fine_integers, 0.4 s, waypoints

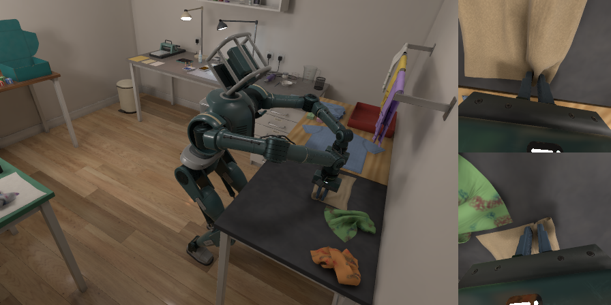R 534 -19 774, -3 1 -100, -100 1 3, 13. L 526 215 774, -4 -1 -100, -100 1 4, 13. Base. Camera 576 -1010 1592, -39 73 -57, 86 50 6
53406,-1880,77433,22064,-22180,-399,1331,52593,21478,77394,21894,-22042,-406,1339,0,0,0

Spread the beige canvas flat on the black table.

52864,-1944,77134,21991,-22115,-449,721,51939,21518,77100,21899,-22059,-434,778,-7,0,0
